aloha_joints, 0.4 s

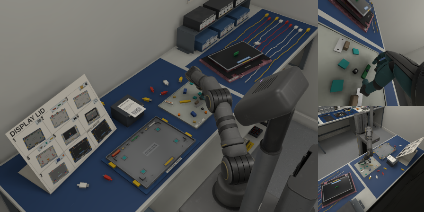R joints 37 58 1 57 -41 68 102, 448 -413 19, 0 0 -100, -52 -85 0, 33, tips 13 8 92, 13 70 92, 5 36 62. Torso joints 535. Base. Camera -203 731 1169, 48 -55 -68, -76 -65 0
[0.640, 1.013, 0.013, 0.988, -0.712, 1.184, 1.778, 0.41, 0.013, 0.008, 0.092, 0.013, 0.070, 0.092, 0.005, 0.036, 0.062, 0.535, 0.000, 0.000, 0.000]

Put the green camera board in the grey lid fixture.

[0.637, 1.048, 0.008, 0.970, -0.713, 1.170, 1.790, 0.42, 0.013, 0.008, 0.092, 0.013, 0.070, 0.092, 0.005, 0.036, 0.062, 0.535, 0.000, 0.000, 0.000]
